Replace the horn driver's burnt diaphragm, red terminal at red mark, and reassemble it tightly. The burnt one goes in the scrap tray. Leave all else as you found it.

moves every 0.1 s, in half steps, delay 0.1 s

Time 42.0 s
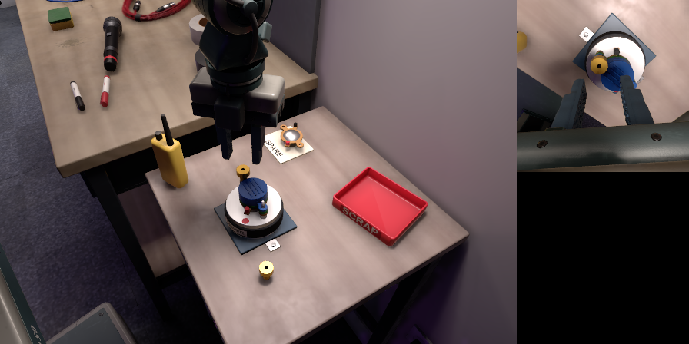C546 R493592350500600499595500468034e430482317

R500516504
R500506502
hold
hold
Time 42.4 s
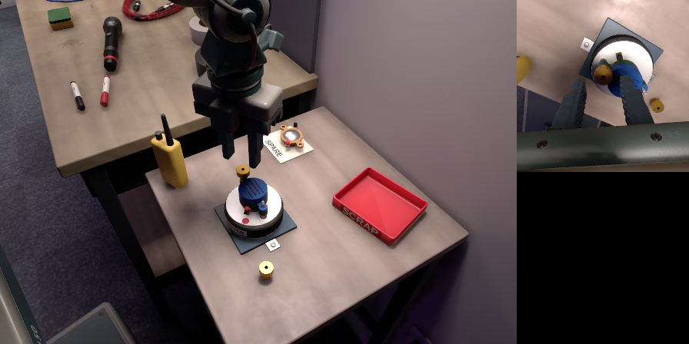C546 R493595352500600499589500455034e431483320

R500516500502500500500
R500532500
R500536500
R500526500
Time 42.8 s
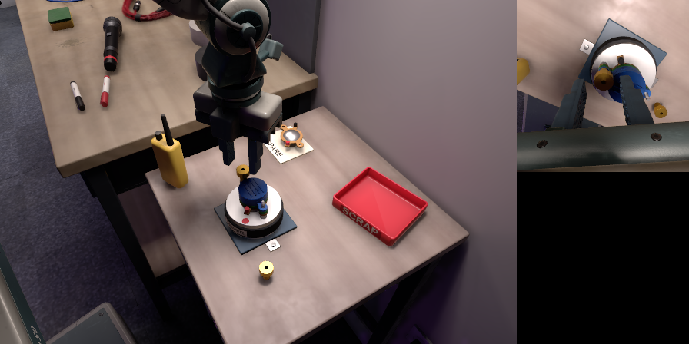C546 R493600352500600500589500455034e432484321

R500514498
hold
R500500500
hold
R500500500500494500466
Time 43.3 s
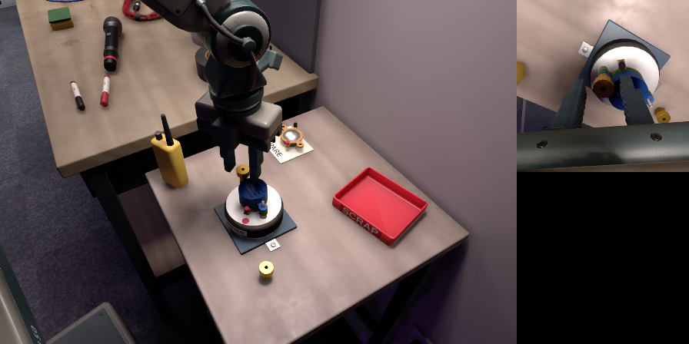C546 R493602352500600500589500455034e434486322

R500500500500456498500
R500500500500414498500
R498498500500392500500
R500498500500386500500e517498472
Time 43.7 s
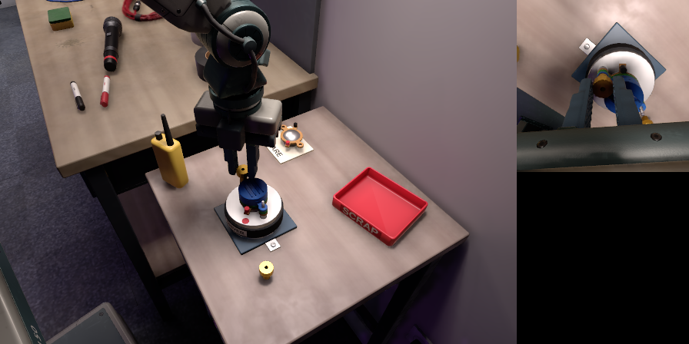C546 R493602352500600500599500484020e435485320

R500498500500386500500
R500498500500388500500
R500498500500390500500
R500498500500388500500
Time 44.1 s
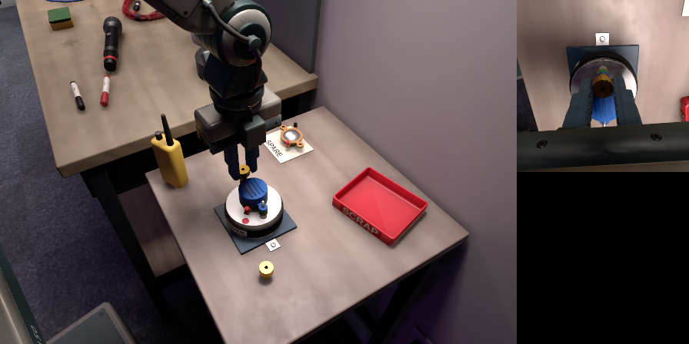C546 R493602352500600500578500562020e438485315

R500498500500388500500
R500498500500388500500e518502470
R500498500500388500500
R500498500500388500500
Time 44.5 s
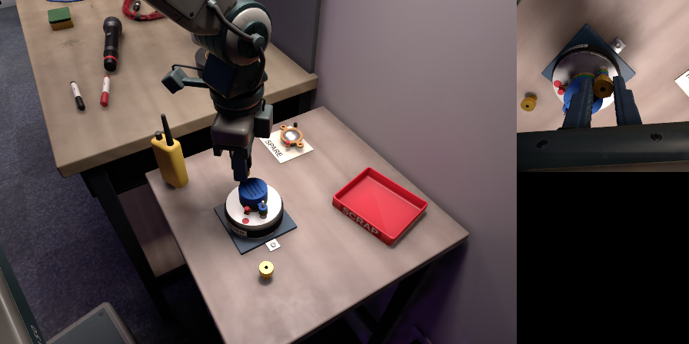C546 R493602352500600500507500600020e442486310

R500498500500390500500
R500498500500390500500
R500498500500388500500
R500498500502388500500e522508466
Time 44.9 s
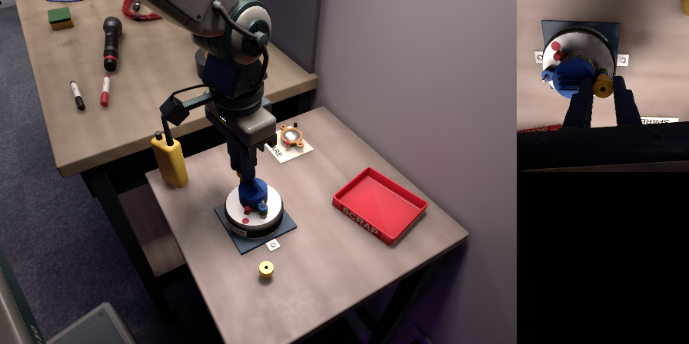C546 R493602352500600500433500574020e445487304

R500498500502388500500
R500498500500388500500
R500498500500388500500
R500498500500388500500
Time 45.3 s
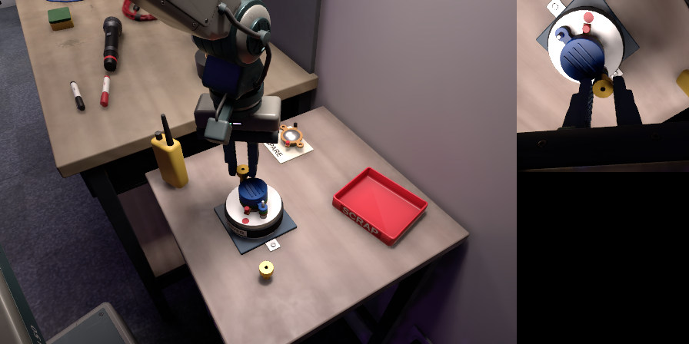C546 R493602352500600500400500500020e450489298

R500498500500388500500e526518465
R500498500500388500500
R500496500500390500500
R498496500500390500500
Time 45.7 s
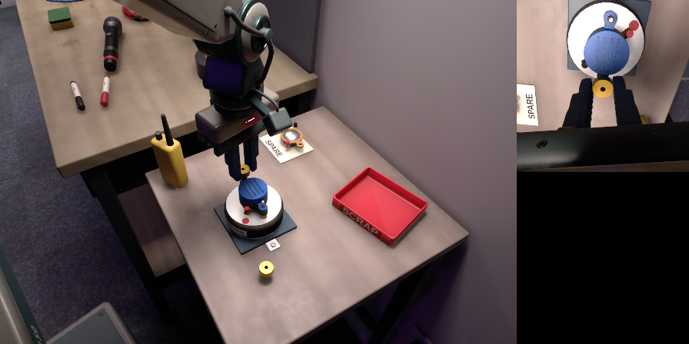C546 R493602352500600500432500427020e455492291

R498496500500388500500
R500496500500396500500e529528463
R500496500500434500500
hold
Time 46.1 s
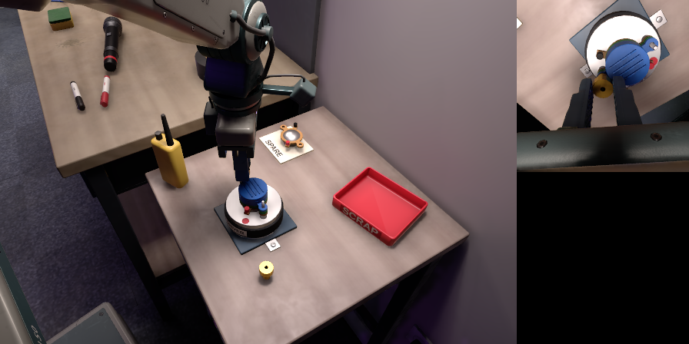C546 R493602352501600500505500400020e461497284

R500496500500496500500
hold
hold
R500500500
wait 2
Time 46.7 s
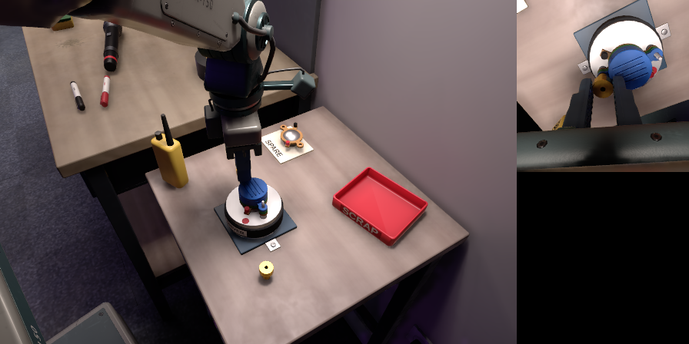C546 R493602352501600500516500401020e462499283

hold
R500498500500546500510
R500498500500592500500
R498498500500610500500
R498498500502612500500
